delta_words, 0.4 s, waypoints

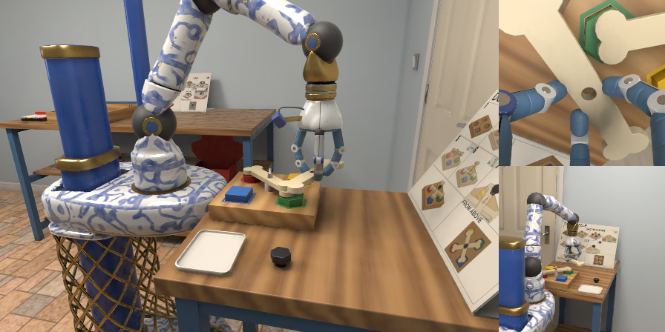R 140 221 636, 1 100 0, 21 0 98, 31, tips 0 -24 146, 25 14 147, -17 7 145. Base. Camera 336, -1 31 95, 100 2 0

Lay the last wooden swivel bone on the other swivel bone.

R left 76 up 8 away 67 cw 14 tipleft 1 close 15t500503499i492495497m505500498 B500500500
